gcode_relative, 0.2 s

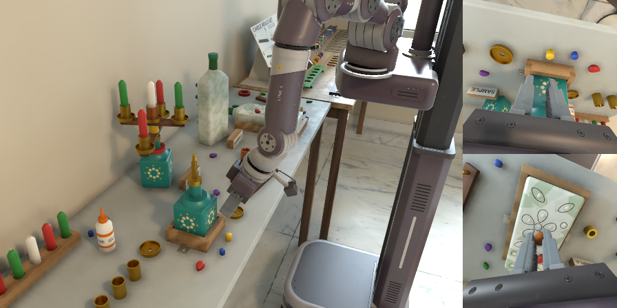R 354 -97 114, 0 0 -100, -49 87 0, 15. L 284 536 87, 45 -1 -89, 2 100 0, 23. Base. Camera -3 1253 659, 32 -81 -49, -92 -38 2

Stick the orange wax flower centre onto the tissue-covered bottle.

T1 G91 G1 X0.0 Y0.0 Z0.0 A0.0 B0.0 C0.0 S9.8
T2 G91 G1 X3.5 Y14.9 Z-14.2 A-0.2 B-2.5 C0.8 S23.2
